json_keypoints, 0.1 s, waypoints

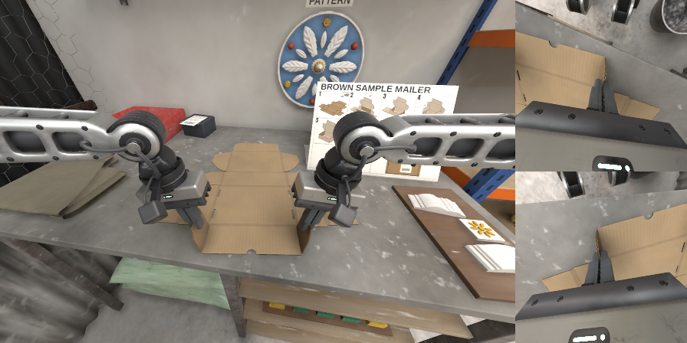R 353 -107 59, 1 18 -98, 1 98 18, 2. L 357 133 59, 0 -18 -98, 1 98 -18, 2. Base. Head 0 37. Camera 127 0 374, 80 0 -60, 0 -100 0
{"right": {"points": [352.2, -128.0, 177.4, 353.1, -117.4, 57.3, 353.4, -96.0, 61.2]}, "left": {"points": [356.7, 154.5, 177.6, 356.9, 144.1, 57.6, 356.7, 122.7, 61.4]}, "base": [0.0, 0.0, 0.000], "head": [0.001, 0.650]}

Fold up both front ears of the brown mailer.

{"right": {"points": [355.7, -137.6, 177.6, 356.5, -127.1, 57.6, 356.7, -107.4, 61.0]}, "left": {"points": [358.5, 143.8, 177.6, 358.7, 133.0, 57.7, 358.7, 113.3, 61.1]}, "head": [-0.003, 0.650]}
